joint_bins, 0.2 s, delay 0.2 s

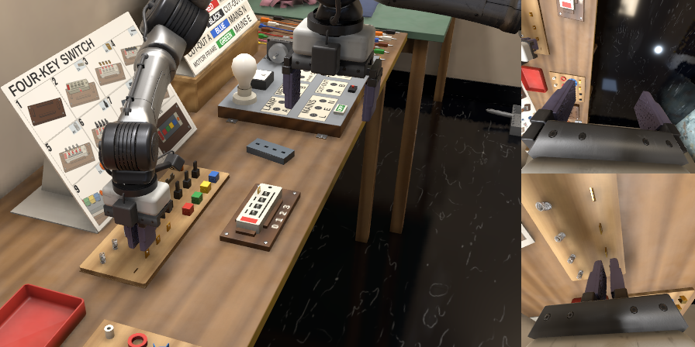R joints 25 30 -34 70 39 -79 17, 509 -334 859, -1 0 -100, 0 100 0, 10. L joints 70 11 -80 94 71 -97 80, 477 -39 1141, 0 0 -100, 0 100 0, 94. Torso joints 552. Base. Camera 1263 150 1528, -80 -29 -53, -35 94 0

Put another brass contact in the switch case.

128 128 128 128 128 128 128 28 128 128 128 128 128 128 128 255 128 128 128 128
